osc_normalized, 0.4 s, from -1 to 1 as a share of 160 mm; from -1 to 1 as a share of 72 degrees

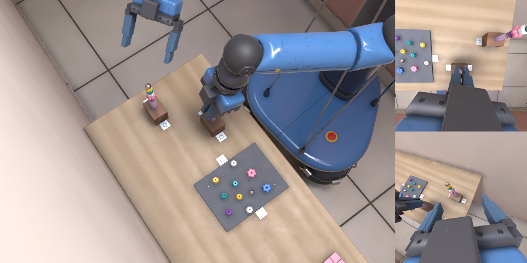R 587 -249 194, 62 30 -72, 43 -90 0, 94. L 560 -68 111, 29 -8 -96, -26 -97 0, 9. Base. Camera 795 181 1002, -19 -25 -95, -76 66 -2

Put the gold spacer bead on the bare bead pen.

[0.000, 0.000, 0.000, 0.000, 0.000, 0.000, -1.00, 0.000, 0.000, -0.014, 0.000, 0.000, 0.000, 0.53, 0.000, 0.000, 0.000]
